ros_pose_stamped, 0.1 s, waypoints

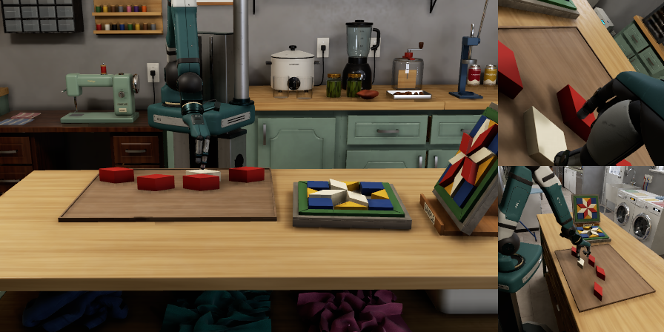R 353 291 70, 4 -4 -100, 68 74 0, 32, tips 15 14 125, 15 79 125, 7 43 74. Base. Camera 1630 1239 506, -82 -50 -27, -52 85 -1
pose: {position: {x: 0.3527, y: 0.2909, z: 0.0702}, orientation: {x: 0.363, y: 0.931, z: -0.010, w: 0.026}}
gripper: {position: 0.0322}
thumb: {thumb_x: 0.0151, thumb_y: 0.0140, thumb_z: 0.1247}
index: {index_x: 0.0152, index_y: 0.0791, index_z: 0.1255}
middle: {middle_x: 0.0065, middle_y: 0.0432, middle_z: 0.0744}
base: {forward: 0.0000, left: 0.0000, turn_left: 0.000}

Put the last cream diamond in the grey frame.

pose: {position: {x: 0.3384, y: 0.2886, z: 0.0467}, orientation: {x: 0.357, y: 0.934, z: -0.009, w: 0.031}}
gripper: {position: 0.0326}
thumb: {thumb_x: 0.0154, thumb_y: 0.0137, thumb_z: 0.1249}
index: {index_x: 0.0153, index_y: 0.0798, index_z: 0.1252}
middle: {middle_x: 0.0066, middle_y: 0.0433, middle_z: 0.0737}
base: {forward: 0.0001, left: 0.0000, turn_left: 0.000}
